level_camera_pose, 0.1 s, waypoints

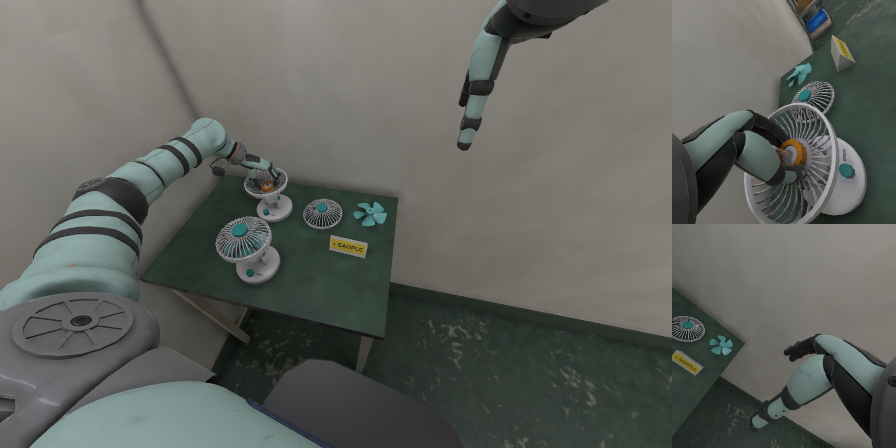R 141 127 254, 0 100 0, 37 0 93, 81, tips 13 -10 103, 18 89 104, 3 90 105. L -235 481 565, 0 100 0, -96 0 -28, 35, tips 14 -15 105, 17 -63 105, 3 -62 105. Base. Camera 594, -3 77 64, 100 4 0
R535532313500600500537500593081t500500500i500500500m500500500 L441620391500600500404500472035t500500500i500500500m500500500 B500500500

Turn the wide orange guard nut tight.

R535532314500600500537500593081 L441621391500600500402500479021t500481496i499512498m500505499
